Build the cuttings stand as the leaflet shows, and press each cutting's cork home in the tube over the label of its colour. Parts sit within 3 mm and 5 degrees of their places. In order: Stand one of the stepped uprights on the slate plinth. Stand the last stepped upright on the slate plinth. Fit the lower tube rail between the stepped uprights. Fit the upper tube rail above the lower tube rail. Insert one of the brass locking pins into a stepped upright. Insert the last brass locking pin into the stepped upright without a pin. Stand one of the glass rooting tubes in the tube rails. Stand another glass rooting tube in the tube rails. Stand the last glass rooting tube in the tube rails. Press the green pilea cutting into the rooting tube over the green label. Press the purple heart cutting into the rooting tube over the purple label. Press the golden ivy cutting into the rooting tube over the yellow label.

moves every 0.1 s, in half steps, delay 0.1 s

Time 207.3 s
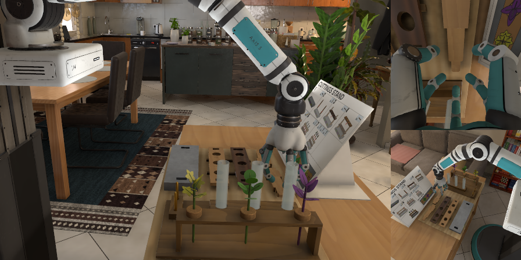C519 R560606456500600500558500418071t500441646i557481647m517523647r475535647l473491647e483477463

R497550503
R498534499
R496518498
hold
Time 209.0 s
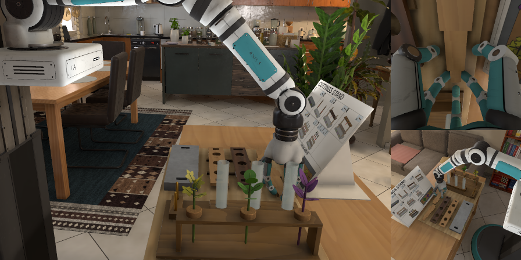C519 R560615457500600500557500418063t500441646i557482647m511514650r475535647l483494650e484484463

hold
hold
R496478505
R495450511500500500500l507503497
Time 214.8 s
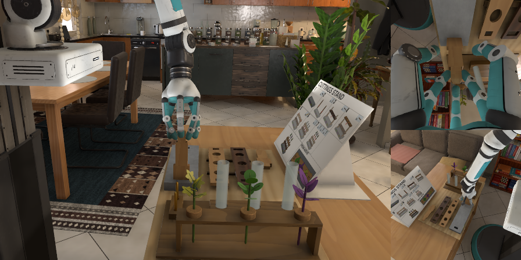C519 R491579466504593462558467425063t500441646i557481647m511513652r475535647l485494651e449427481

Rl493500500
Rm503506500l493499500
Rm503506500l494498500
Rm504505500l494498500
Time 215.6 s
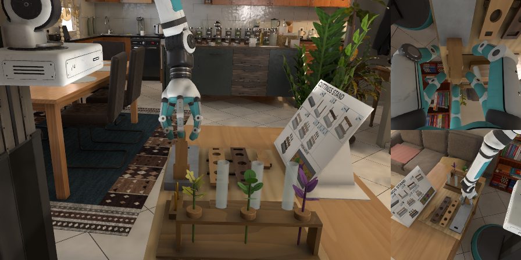C519 R491579466504593462558467425073t500441646i557481647m519525652r475535647l470490650e449427481

Rm503505499l499500498
Rm501502499
R498494499m499500498l502501498
R498470499498500499500m499498498l502501498
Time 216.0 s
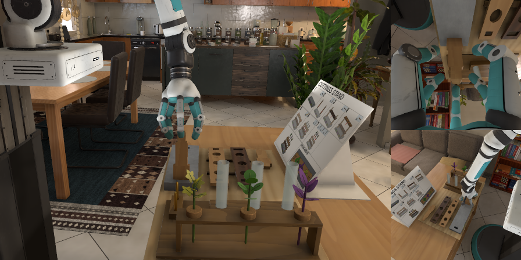C519 R491579466504593462558467425076t500441646i557481647m522530651r475535647l469490649e449427481

R500444500497496501500m498498498
R511436509500484509500m498497498
R525446522501468516500m498497498
R541476536501450522500m498498498
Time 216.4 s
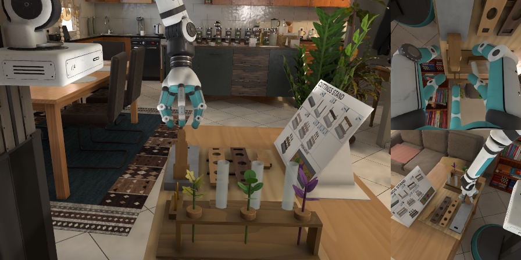C519 R491570467503592462562468428074t500441646i557481647m520527649r475535647l471491647e442422481

R550506545501438527500
R552522550502434529500
R554524551502432529500
R552524550505432528500
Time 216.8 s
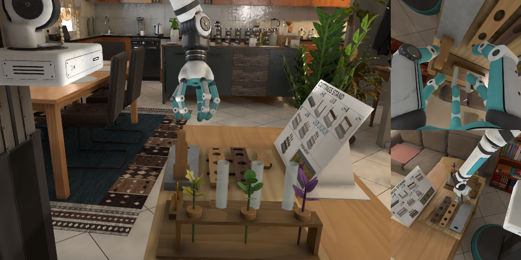C519 R502569476501593464590483460072t500441646i557481647m518525647r475535647l471491647e446426484

R554524549505432527500
R554524549506430525500
R554524551508430526500
R554524551509430524500
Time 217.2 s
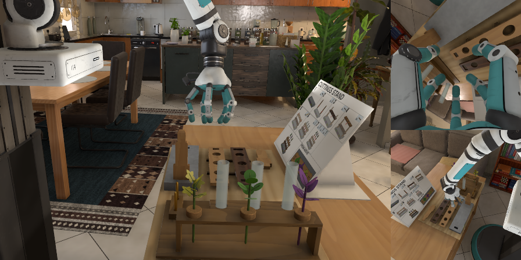C519 R514575487499595468599504509072t500441646i557481647m518525647r475535647l471491647e456434489

R555524552510430522500
R554524551511430520500
R554524551511430518500
R554522551512430517500
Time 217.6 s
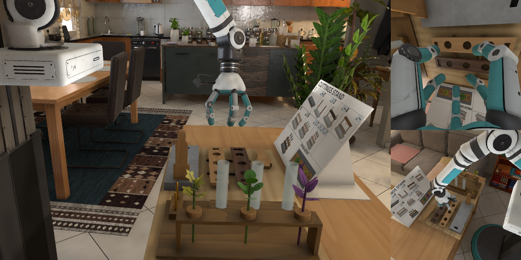C519 R526580498497596474580518557072t500441646i557481647m518525647r475535647l471491647e463444493

R554522551514428517500
R554524551515428516500
R554524549515428511500
R554522549516428509500
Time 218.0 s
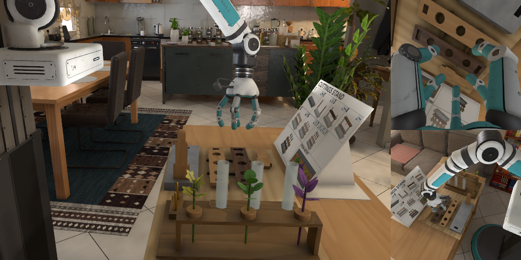C519 R538586510496598482538518591072t500441646i557481647m518525647r475535647l471491647e470455496

R554522551515428507500
R554524551516428503500
R552526550517428501500
R548536544515432500500
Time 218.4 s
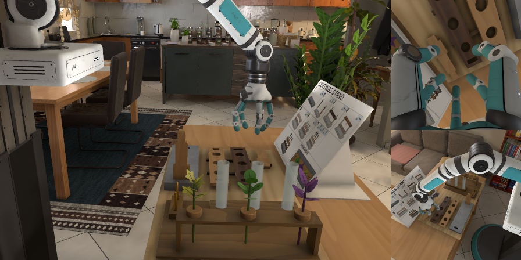C519 R551591521498600491486509599072t500441646i557481647m518525647r475535647l471491647e475467499

R542548539513440500500
R525556522510464498500
R507552508
R498530499501498498500
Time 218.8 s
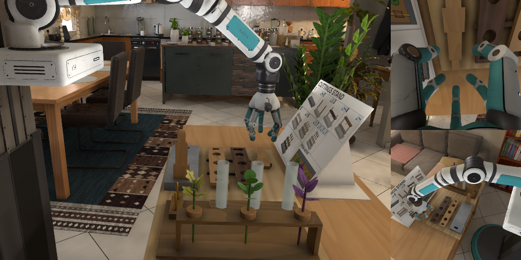C519 R560601529499600499447500585072t500441646i557481647m518525647r475535647l471491647e479483500

hold
R497498497501500498500
hold
hold
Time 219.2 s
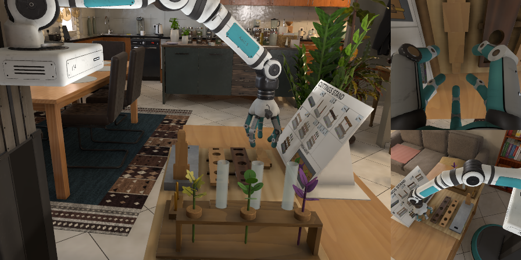C519 R560605529500600500446500584072t500441646i557481647m518525647r475535647l471491647e480486501

R498520504
R497542507
R496548505
R497534501
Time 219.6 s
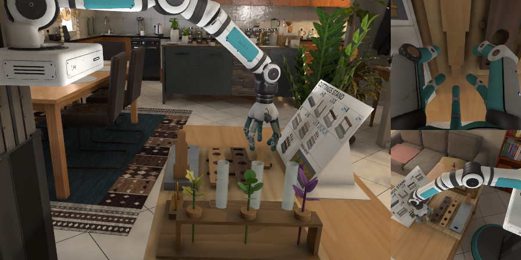C519 R560610530500600500447500585072t500441646i557481647m518525647r475535647l471491647e480491501

R496518498
hold
hold
hold
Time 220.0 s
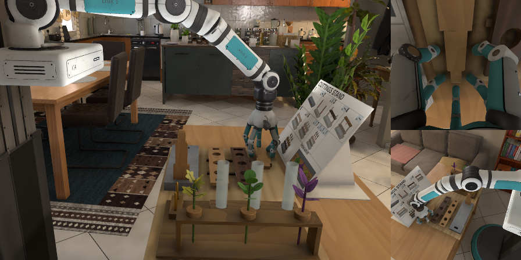C519 R560615530500600500447500585072t500441646i557481647m518525647r475535647l471491647e480495501

R499498497m497495501l506502501
hold
Rm497495501l506502501
Rm496495500l506502500
Rm496495500l506502500
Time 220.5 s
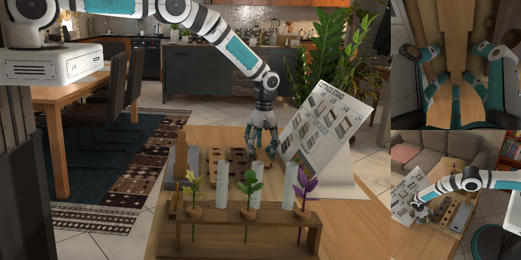C519 R560615530500600500447500585069t500441646i557481647m515521648r475535647l476492648e480495501

Rm496495500l506502500
Rm496495500l506502500
Rm496495500l506502500
Rm497495500l506502500
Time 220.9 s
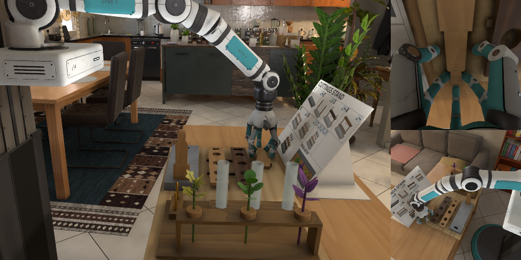C519 R560615530500600500447500585065t500441646i557481647m511516649r475535647l482494648e480495501

Rm497494499l506502499
Rm496495499l506502499
Rm496494499l507503498
R497496497m495494498l507503498
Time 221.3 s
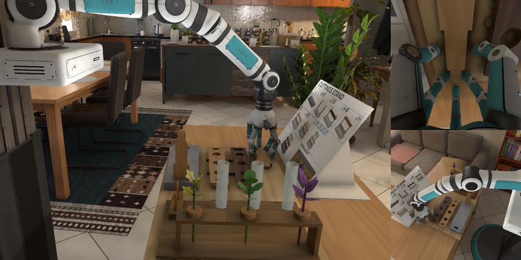C519 R560615531500600500447500585064t500441646i557481647m511514651r475535647l484494651e480495501

R497474492
R497448488
R498426481
R496422474
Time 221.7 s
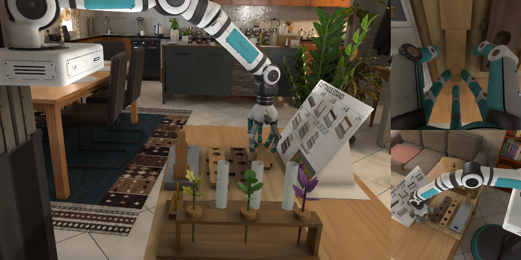C519 R560608529500600500447500585064t500441646i557481647m511513651r475535647l484493651e480489501

R497422463
R497424454
R496428446
R495430438
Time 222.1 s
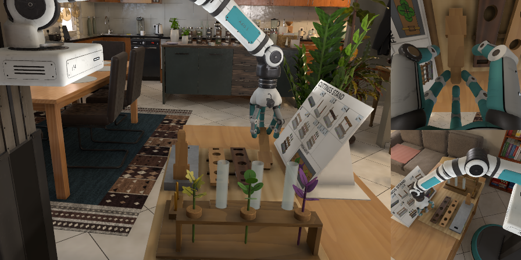C519 R559592521500600500447500585064t500441646i557481647m511513651r475535647l484493651e478474497

R496428437
R492424441
R468424463504498500500
R442430487509498500500
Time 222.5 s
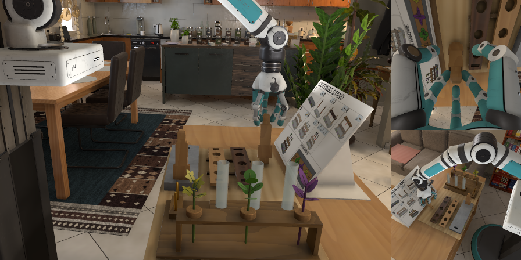C519 R558577509500600501447500585063t500441646i557481647m511513651r475535647l484494651e475460490

R416452505513498501500
R399476513515498500500
R391490516517498501500
R391490516519498502500
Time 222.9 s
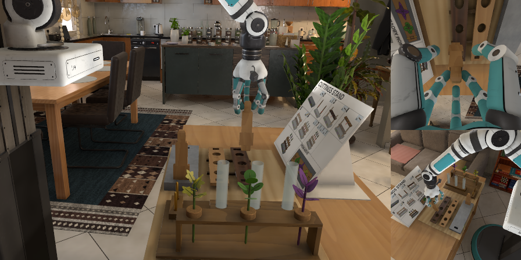C519 R536569512501599512445490583063t500441646i557481647m511513651r475535647l484494651e461439486

R391490516519498502500
R391490516518498499500
R391492516518498499500
R393492517519498502500
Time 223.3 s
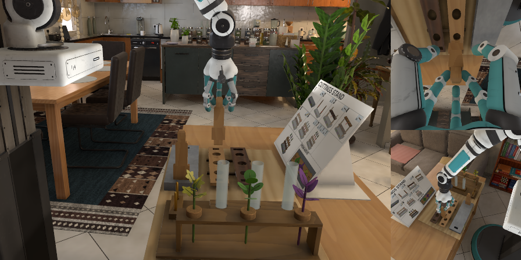C519 R517567516502597524444481581063t500441646i557481647m511513651r475535647l484494651e452430485

R395492518519498502500
R401496514517496501500
R425510510513498501500
R454522505508498502500
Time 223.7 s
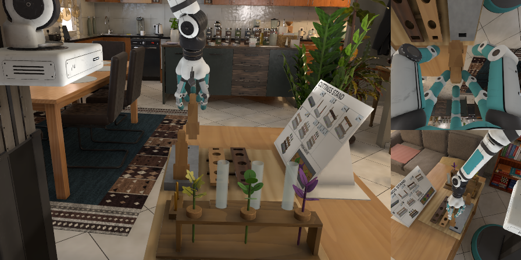C519 R495567521501593536443472577063t500441646i557481647m511513651r475535647l484494651e442423484

R479518502
R492506498502500501500
hold
hold
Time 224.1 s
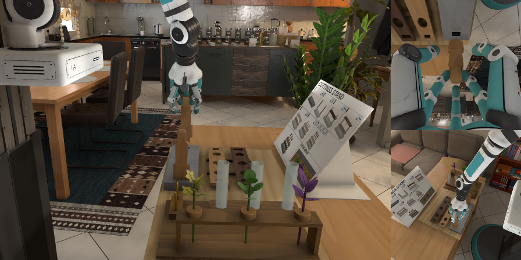C519 R492570522501593538443469576063t500441646i557481647m511513651r475535647l485494651e443423484

R498500499496498500500
R497500501491498500500
R497500501489498499500
R497502501487498499500
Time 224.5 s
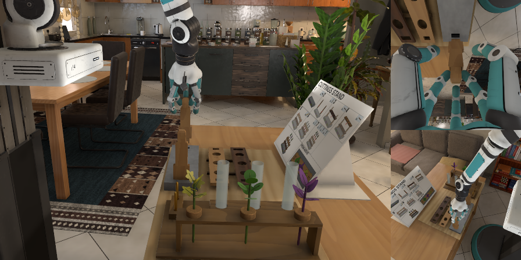C519 R491570522500594534442472577063t500441646i557481647m511513651r475535647l485494651e443423485

R498506499489500499500
R498508499
R499506497498500499500
hold
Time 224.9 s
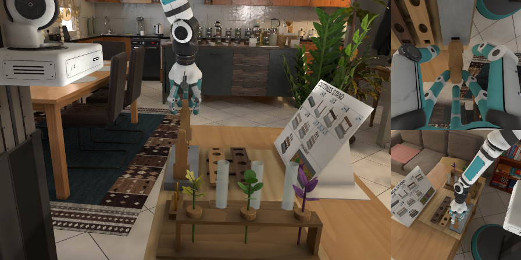C519 R491572522500596528442477578063t500441646i557481647m511513651r475535647l484494651e443424487

hold
hold
R498504499
R499512497
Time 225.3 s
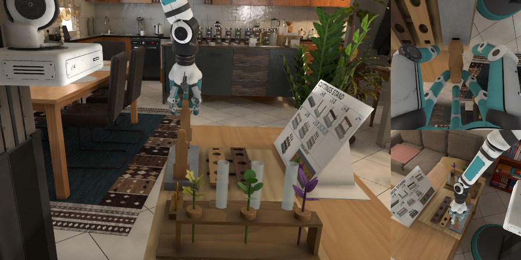C519 R491573522500596528441477578063t500441646i557481647m511513651r475535647l484494651e443424487

R497518497
R497520497
R497522497
R496522498
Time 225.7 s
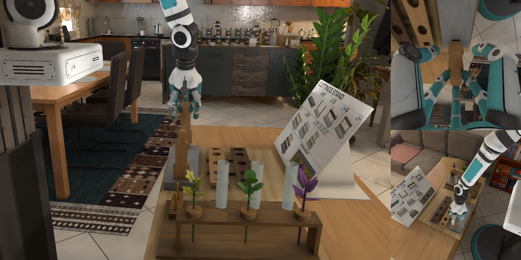C519 R492576522500596528441477578063t500441646i557481647m511513651r475535647l484493651e446426488

R496518498
R496518498497500501500m497495498l505502498
Rl506501498
hold
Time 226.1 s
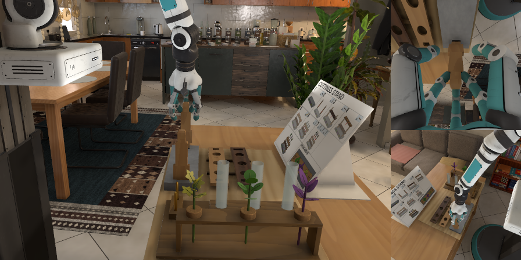C519 R492577522500596528441477578064t500441646i557481647m509516651r475535647l481496652e447427488

R496514498
R496502498
R496490498
R498476499
R496466498m495497498l504503498
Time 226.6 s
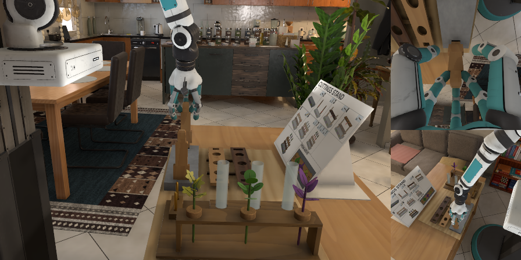C519 R492576522500596528441477578064t500441646i557481647m511514651r475535647l483494652e446426488

R496464498l504504498
R496468498
R499480497m497496498l505503498
R499492497l505502498
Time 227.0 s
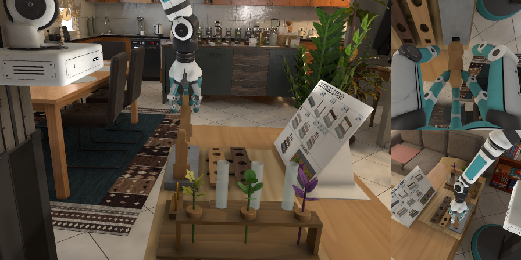C519 R491569522500596527441478578064t500441646i557481647m511514652r475535647l482494652e441422487

hold
hold
R496512498500504500500
R496526498497506501500
